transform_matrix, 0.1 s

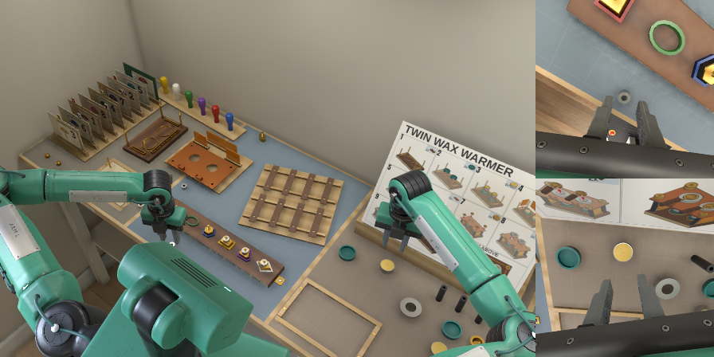R 603 -278 130, 0 0 -100, 0 -100 0, 32. L 469 302 43, 1 0 -100, 14 -99 0, 30. Base. Camera -198 -264 1166, 63 26 -73, 37 -93 -1
right matrix: 1.000 0.002 0.001 0.603 0.002 -1.000 -0.004 -0.278 0.001 0.004 -1.000 0.130; gripper: 0.032
left matrix: 0.990 0.142 0.007 0.469 0.142 -0.990 -0.002 0.302 0.007 0.003 -1.000 0.043; gripper: 0.030
base: 0.000 0.000 0.000

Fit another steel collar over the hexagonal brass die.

right matrix: 1.000 0.002 0.001 0.603 0.002 -1.000 -0.003 -0.278 0.001 0.003 -1.000 0.131
left matrix: 0.990 0.143 0.008 0.468 0.144 -0.990 -0.003 0.302 0.007 0.004 -1.000 0.022
